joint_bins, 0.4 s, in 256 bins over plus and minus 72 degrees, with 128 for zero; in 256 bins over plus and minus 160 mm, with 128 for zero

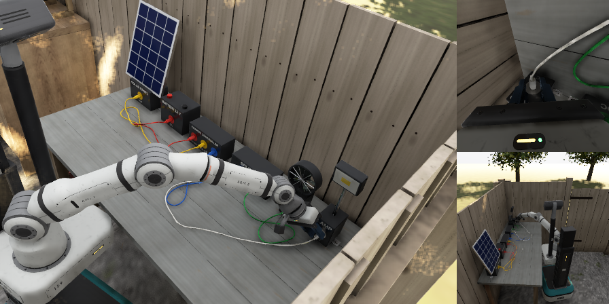R joints -38 56 55 -20 29 -32, 755 501 52, 62 27 -74, -79 18 -59, 30. Torso joints 371. Base. Camera 814 -319 986, -34 68 -65, 84 53 11

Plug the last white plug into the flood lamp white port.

129 119 138 131 127 125 69 128 128 128 128
